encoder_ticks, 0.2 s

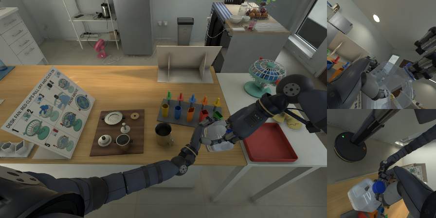R joints 70 35 -71 95 100 -82 -103, 508 -80 1151, 37 20 -91, -84 49 -24, 33, tips 14 23 124, 25 70 126, 6 71 126, -10 43 56, -22 42 51. L joints 15 12 -51 77 60 36 29, 561 -43 1075, 55 -83 1, -75 -50 -43, 61, tips 9 -7 124, 19 -83 125, 4 -84 125, -13 -84 121, -28 -84 109. Torso joints 911. Base. Head 22 48. Camera 126 29 1621, 62 25 -74, 38 -93 0
2846,2449,1236,3123,3182,1114,872,33,14,23,124,25,70,126,6,71,126,-10,43,56,-22,42,51,2214,2184,1465,2924,2727,2460,2375,61,9,-7,124,19,-83,125,4,-84,125,-13,-84,121,-28,-84,109,911,0,0,2048,2299,2593

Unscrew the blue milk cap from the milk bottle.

2856,2436,1228,3116,3179,1081,835,17,19,63,107,21,48,118,6,50,117,-11,43,56,-22,42,51,2215,2184,1463,2926,2723,2464,2375,46,16,-57,111,20,-58,120,5,-69,121,-12,-79,120,-27,-82,109,912,0,0,2048,2298,2593
